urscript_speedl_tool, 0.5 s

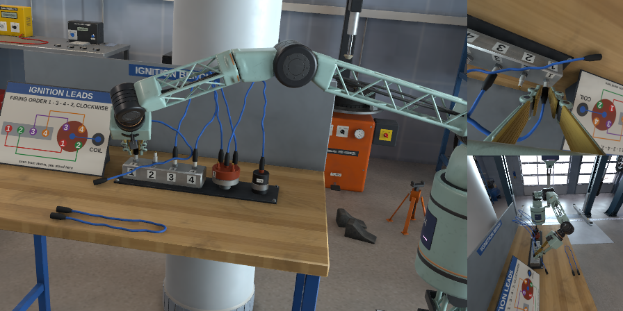R -295 575 1601, -7 66 74, -99 2 -11, 24. Base. Camera 692, 2 34 94, 100 -7 0

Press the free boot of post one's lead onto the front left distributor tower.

speedl(in_tool([0.000, 0.000, -0.082, 0.00, 0.00, 0.00]), a=5)
rq_move(220)
set_base([0.000, 0.000, 0.000])
